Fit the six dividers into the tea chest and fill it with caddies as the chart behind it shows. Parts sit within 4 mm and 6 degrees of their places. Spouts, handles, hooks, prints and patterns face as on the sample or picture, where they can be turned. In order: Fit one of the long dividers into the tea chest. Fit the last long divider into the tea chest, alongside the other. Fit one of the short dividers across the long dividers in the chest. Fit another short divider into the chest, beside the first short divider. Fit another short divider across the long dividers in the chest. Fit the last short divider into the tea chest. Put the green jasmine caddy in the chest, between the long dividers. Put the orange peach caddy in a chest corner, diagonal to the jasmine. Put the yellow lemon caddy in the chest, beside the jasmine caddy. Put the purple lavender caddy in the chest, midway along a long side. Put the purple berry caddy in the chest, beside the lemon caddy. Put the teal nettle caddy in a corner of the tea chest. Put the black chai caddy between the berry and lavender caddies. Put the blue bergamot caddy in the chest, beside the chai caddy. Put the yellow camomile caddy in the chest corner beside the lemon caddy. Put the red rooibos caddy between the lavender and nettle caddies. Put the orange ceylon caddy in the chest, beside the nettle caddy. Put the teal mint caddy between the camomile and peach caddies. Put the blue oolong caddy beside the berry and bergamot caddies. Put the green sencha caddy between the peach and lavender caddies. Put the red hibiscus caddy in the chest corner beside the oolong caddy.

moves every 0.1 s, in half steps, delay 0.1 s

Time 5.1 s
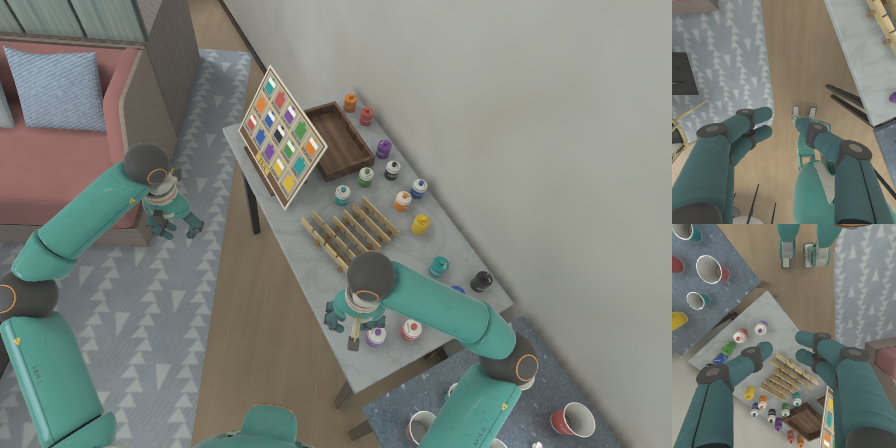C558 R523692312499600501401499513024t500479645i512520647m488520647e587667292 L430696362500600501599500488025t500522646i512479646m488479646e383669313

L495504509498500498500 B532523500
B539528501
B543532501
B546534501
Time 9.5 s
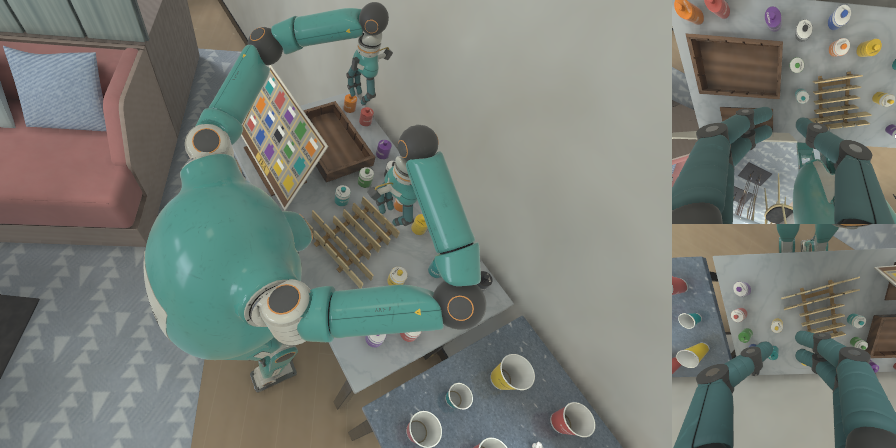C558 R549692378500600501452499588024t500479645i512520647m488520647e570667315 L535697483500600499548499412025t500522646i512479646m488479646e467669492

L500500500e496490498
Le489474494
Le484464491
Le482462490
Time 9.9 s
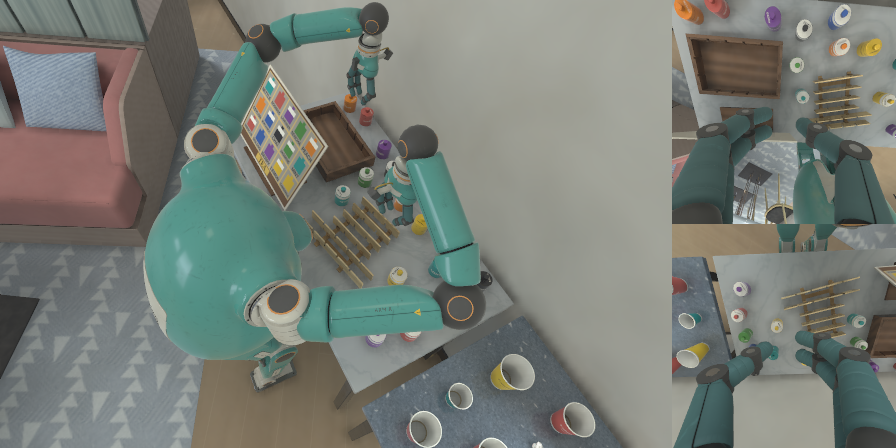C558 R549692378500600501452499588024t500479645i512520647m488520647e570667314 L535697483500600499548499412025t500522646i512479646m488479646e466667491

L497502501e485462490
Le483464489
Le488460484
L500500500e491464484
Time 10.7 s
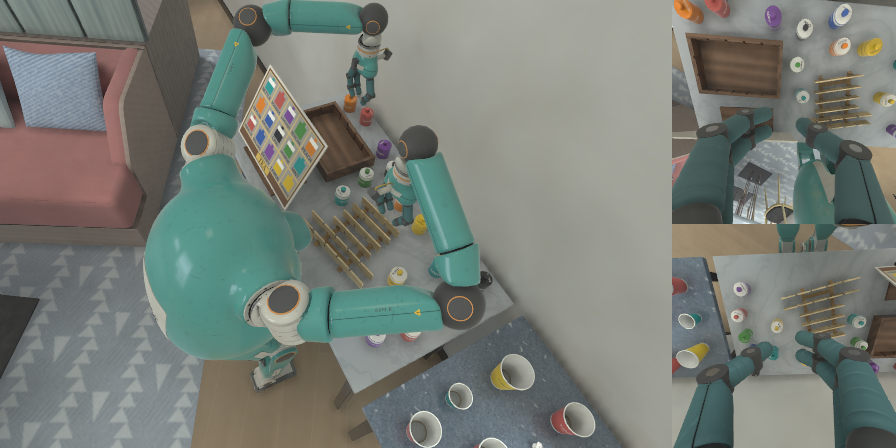C558 R549692378500600501452499588024t500479645i512520647m488520647e570667315 L535697483500600499548499412025t500522646i512479646m488479646e461651485

Le497462476
Re498498499 L498500499e499464472
Le499466472
L500504500499500502500e506470472
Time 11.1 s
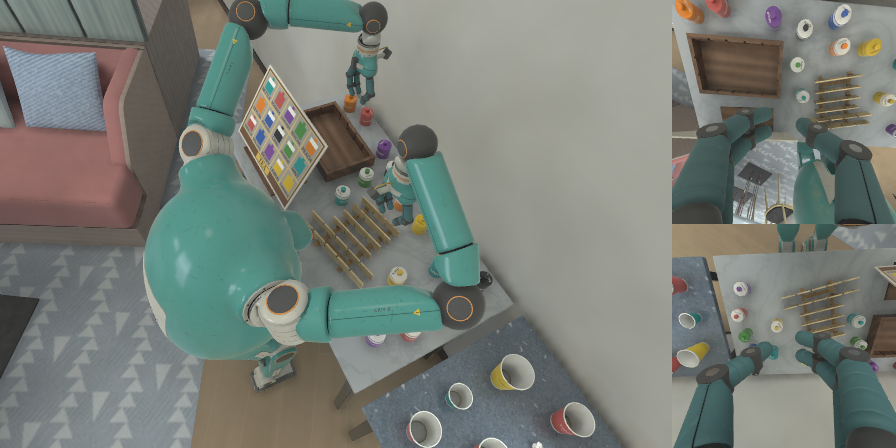C558 R548692378500600501452499588024t500479645i512520647m488520647e569666314 L534697483501600499548499412025t500522646i512479646m488479646e459643480

Le506468469
Le501468469
hold
hold
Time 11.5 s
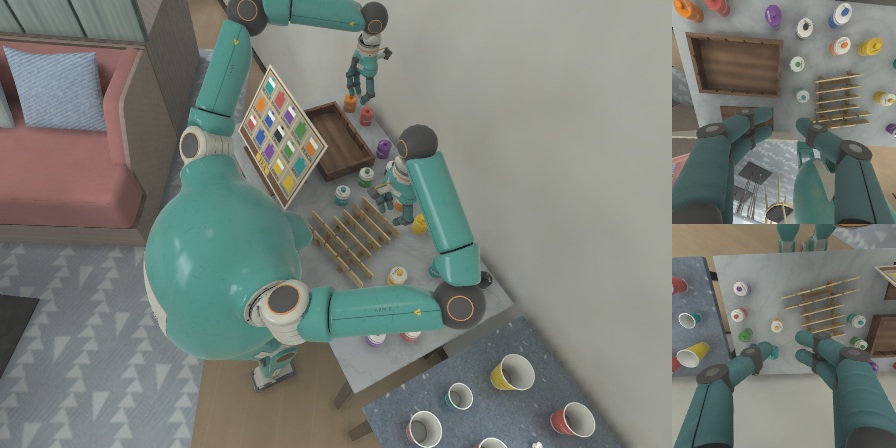C558 R548692378500600501452499588024t500479645i512520647m488520647e570667314 L535697483500600499548499412025t500522646i512479646m488479646e460637474

hold
L499500502
hold
R507504495 L498506492500498500500t500499500
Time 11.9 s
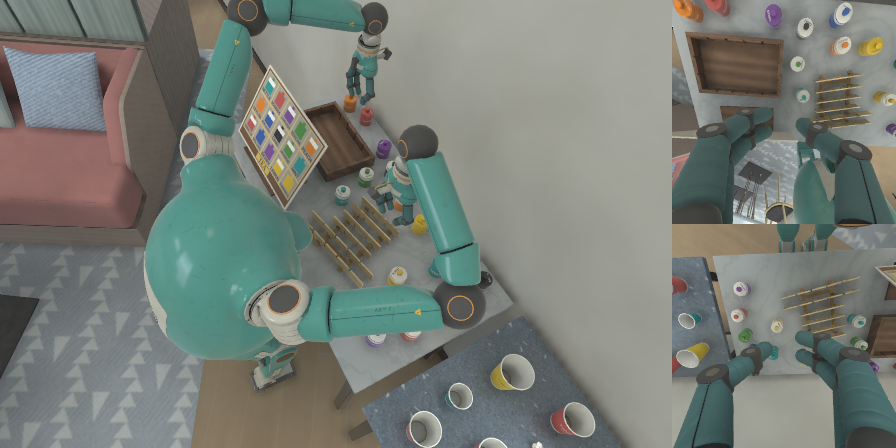C558 R549692378500600501452499588024t500479645i512520647m488520647e570667314 L535697483500600499548499412025t500522646i512479646m488479646e460636473

R523516487e497498471 L495522479500492500500t500494498i500504499m500504499e492506511
R545530476e494494449 L492542459500484500500t500498500i500501500m500501500e489514521
R569542465e489492428 L488564434500474500500t500494498i500504499m500504499e488524530
R586552455e484492421 L486580417502460501500t500501500i500499500m500499500e496530532
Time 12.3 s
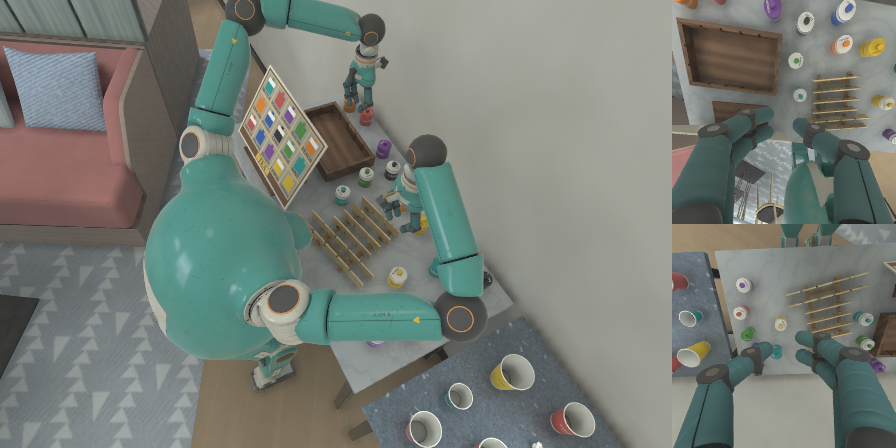C558 R555696375500600501452500588025t500479645i512520647m488520647e569667309 L533703477500600499555499417020t500519645i512481646m488481646e459638475

R593556450500500500500e485502428 L486584413502448501500t500496499i500503500m500503500e508518514
R591554449e489518444 L486582413502442501500t500501501i500499501m500499501e517508498
R587556454e496528457 L484586412502438501500t500497500i500502500m500502500e532506492
R574546460498500499500 L484584412502436501500t500503502i500499501m500499501e540498481
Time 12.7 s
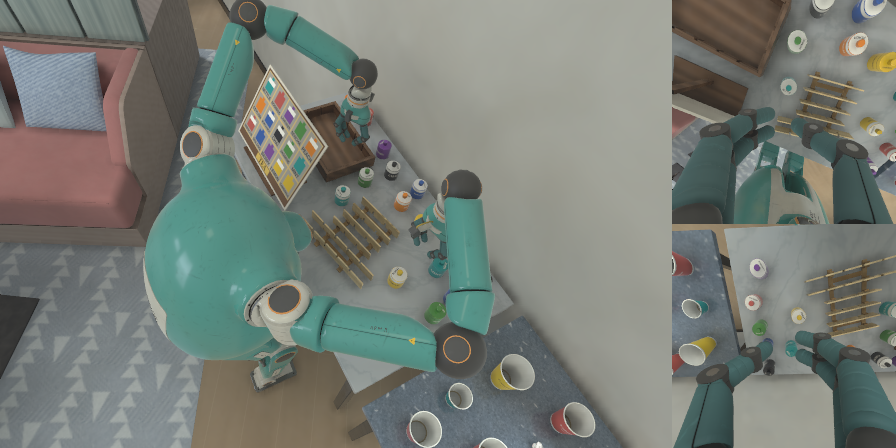C558 R575708365500600501452499588025t500479645i512520647m488520647e566668294 L530721459499600501582501443018t500517644i512482646m488482646e461642478

R554534472 L483588414501436503500t500503501e554494468
R532516483 L483584414499436502500e561490455
R513510493 L483586414499434502500
L483584414499434502500
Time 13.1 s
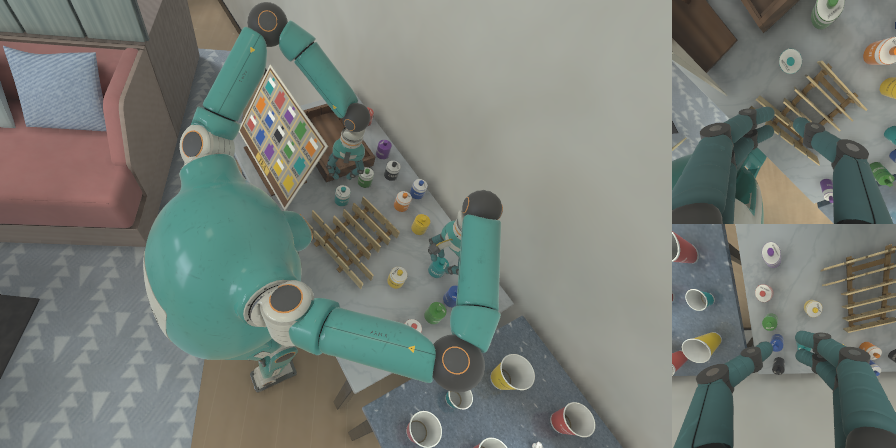C558 R585714360500600500452500588025t500479645i512520647m488520647e566671289 L527738442497600501598503481021t500519646i512481647m488481647e472641471

L485584414499436502500
L484584416499436502500
L484584416499436502500e580516402
L486582417499442502500e574518392
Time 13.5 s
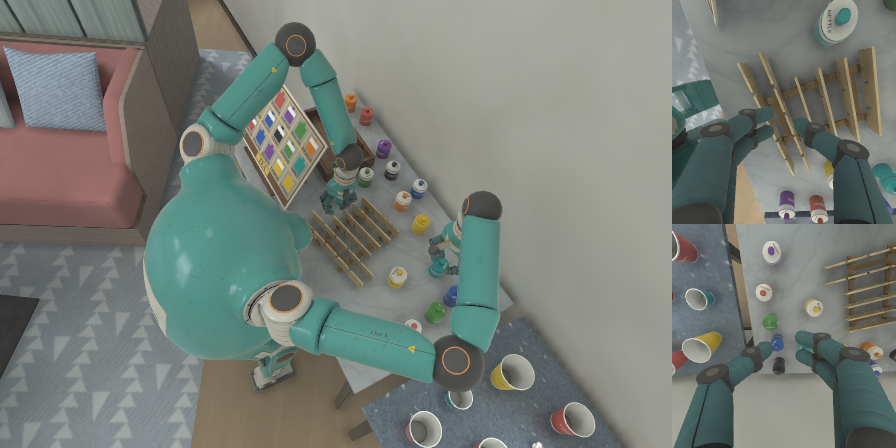C558 R585714360500600500452500588025t500479645i512520647m488520647e566672289 L523758421495600499594505533021t500520646i512481647m488481647e488642456

L487578420499452502500
L489564433499464502500
R500500500 L490548451497476501500
L495530472498486499500
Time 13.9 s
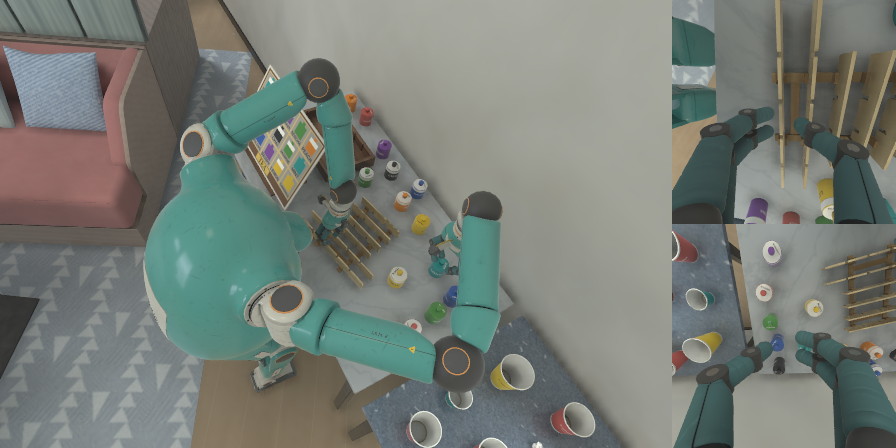C558 R585714360500600500452500588025t500479645i512520647m488520647e566672289 L521773406494600497580506559021t500520646i512481647m488481647e503647434

L498512487
L500502496
hold
hold
L505510498
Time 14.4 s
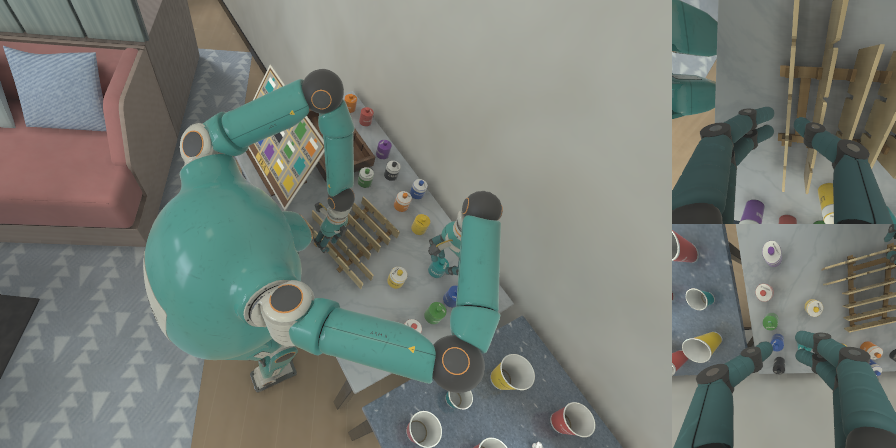C558 R585714360500600500452500588025t500479645i512520647m488520647e566672289 L520777402495600496576507564021t500520646i512481647m488481647e505649428

L511522497
L511528497
L508528498t500495500i500505500m500505500
L503526499i500506500m500506500
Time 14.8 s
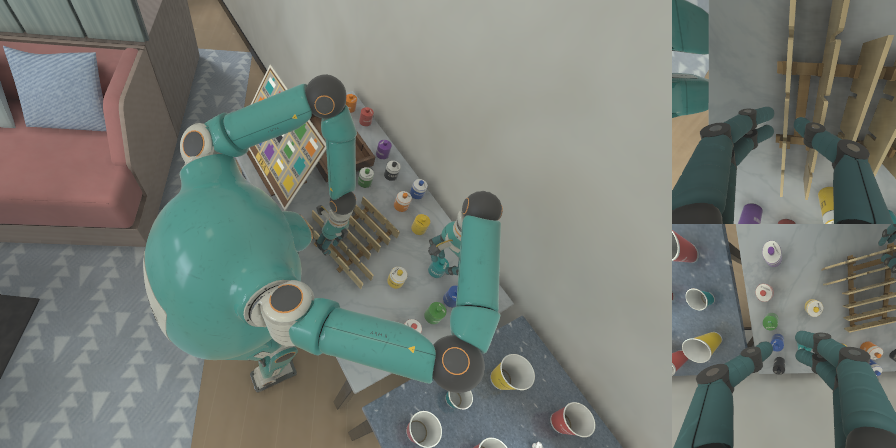C558 R585714360500600500452500588025t500479645i512520647m488520647e566672289 L522780402495600496576507564021t500520646i512481647m488481647e507653427

L500522500t500495500
L502514501t500495500i500506500m500506500
L500510500t500495500i500506500m500506500
Lt500495500i500506500m500506500
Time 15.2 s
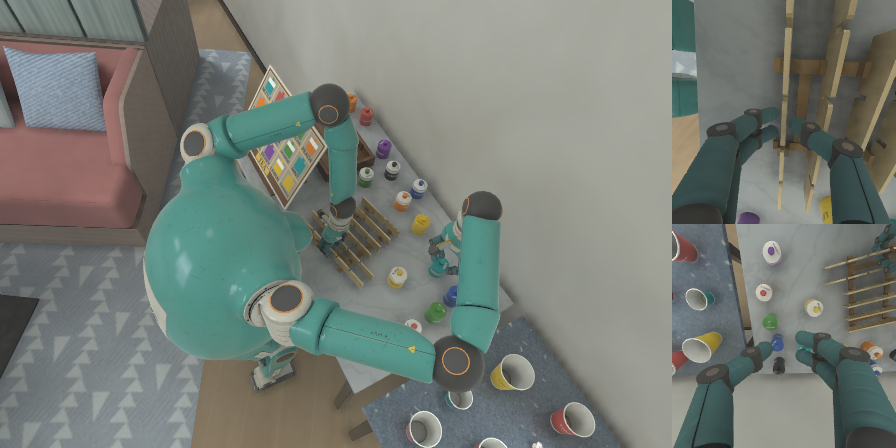C558 R585714360500600500452500588025t500479645i512520647m488520647e566672289 L522785402495600496576507564010t500514646i512487647m488487647e509656425

Lt500495500i500506500m500506500
Lt500499499i500503499m500503499
Lt500490495i500508496m500508496
Lt500481490i500514492m500514492
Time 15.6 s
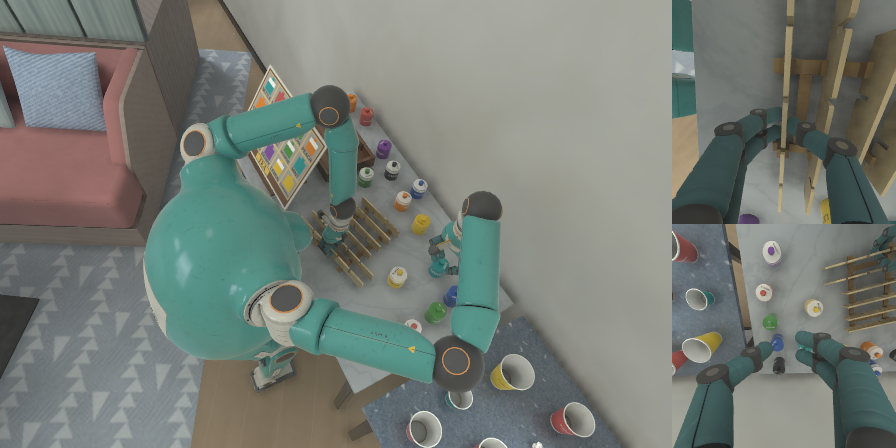C558 R585714360500600500452500588025t500479645i512520647m488520647e566672289 L522786401495600496576507564002t500511646i512491648m488492648e510657424

Lt500475485i500519490m500519490
L500494500t500476486m500518491
L500476500
L504458502m500518491
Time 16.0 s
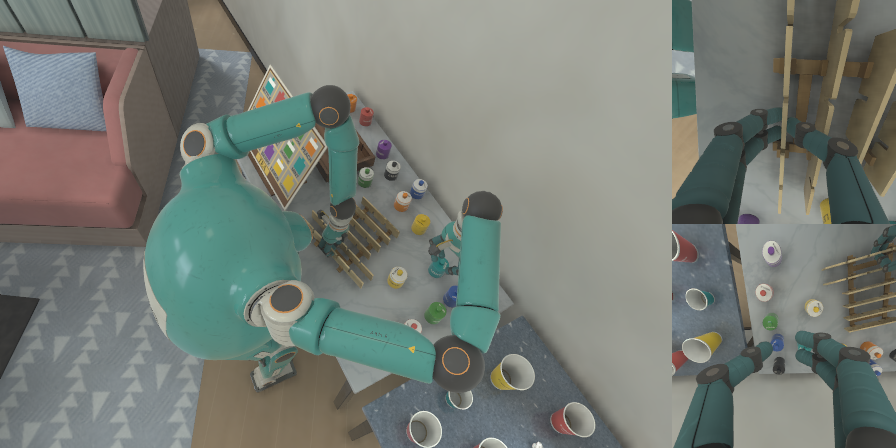C558 R585714360500600500452500588025t500479645i512520647m488520647e566672289 L522785402495600496576507564000t500509645i512493646m488493646e509657425

L519446515
L539442533
L562448554500502500500
L575458571
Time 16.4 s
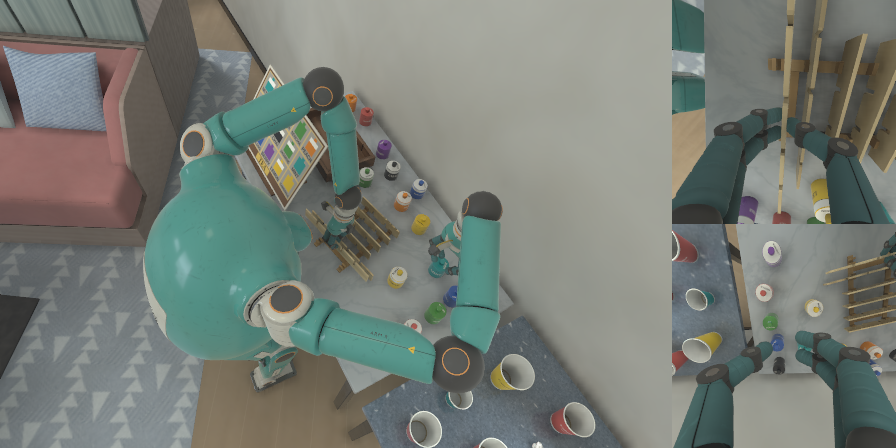C558 R585714359500600500452500588025t500479645i512520647m488520647e566672289 L525776404495600496576506564000t500509645i512493646m488493646e505650434

L579468586500504500500
L572474594500506500500
L558482602498506499500
L545490611498506499500
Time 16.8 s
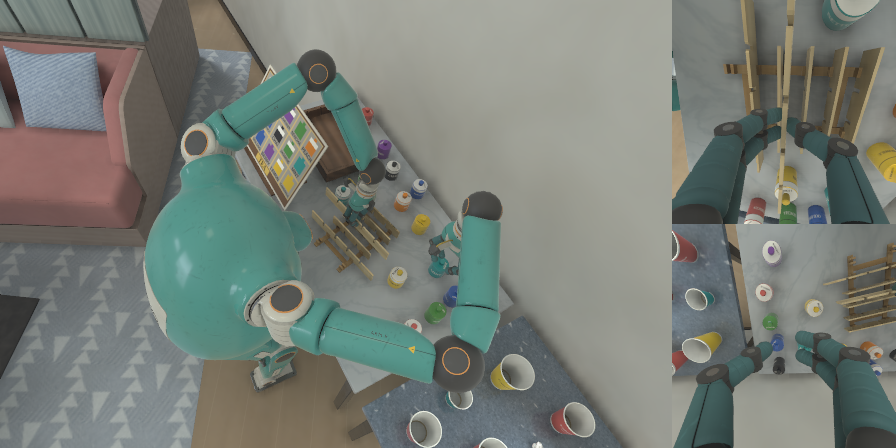C558 R585714360500600500452500588025t500479645i512520647m488520647e566672289 L542767422495600495578507562000t500509645i512493646m488493646e501654452

L526496616499508497500e469536579
L509500618501508498500e460534578
L487502620501506498500e452526572
L473500617498506499500e440526572
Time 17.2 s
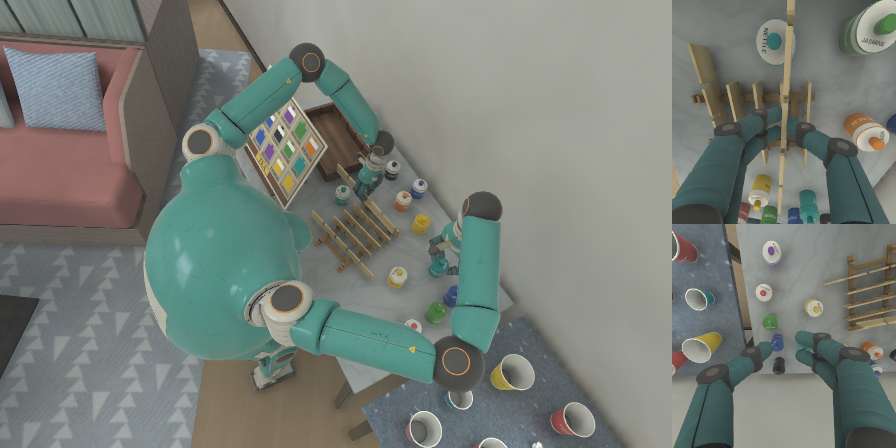C558 R585715360500600500452500588025t500479645i512520647m488520647e566672289 L548766447495600494581507558000t500509645i512493646m488493646e494662469

L458502611498508499500e435524569
L450506609500508500500
L445504606500506500500
L443502605498506499500e423522554
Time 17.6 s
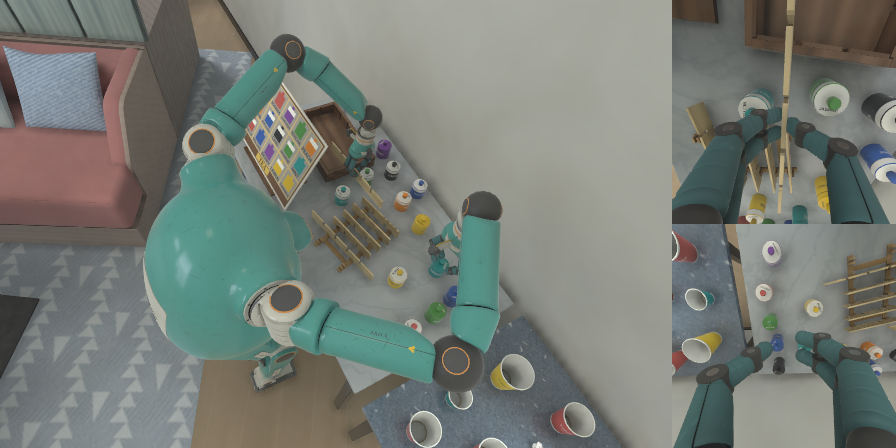C558 R585714360500600500452500588025t500479645i512520647m488520647e566672289 L540766472496600494584507553000t500509645i512493646m488493646e481667483

L437504604498506499500e423526549
L437506604500506500500
L441502605501506498500
L443504605500506500500
